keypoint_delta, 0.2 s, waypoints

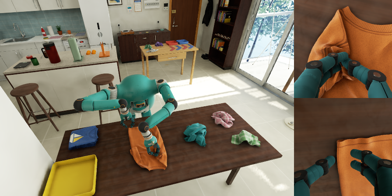R -191 895 882, 8 100 2, 98 -8 20, 27, tips 0 -23 145, 12 21 147, -12 21 146. L 20 926 634, 31 93 -20, -87 19 -46, 0, tips 0 6 145, 12 1 145, -12 -8 147. Base. Camera 959, -3 58 82, 100 5 0

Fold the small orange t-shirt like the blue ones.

R500500500496500499504500501t500500500i500501500m500500500 L500498500479505489521495511t500517500i500478501m500486499 B500500500
